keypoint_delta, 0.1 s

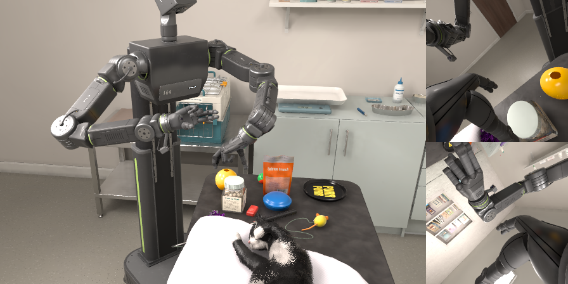R -30 432 1167, 63 -28 -72, 73 -12 68, 81, tips 13 -11 103, 20 89 104, 5 90 105, -9 34 56, -18 33 50. L 56 616 1229, 0 100 0, 99 0 -11, 81, tips 13 11 103, 20 -89 104, 5 -89 105, -8 -33 56, -18 -33 50. Camera 783, 0 40 92, 100 1 0

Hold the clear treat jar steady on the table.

R505519515493563492485500473t500500500r500500501l500500500 L500500500t500500500m500500500r500500500l500500501
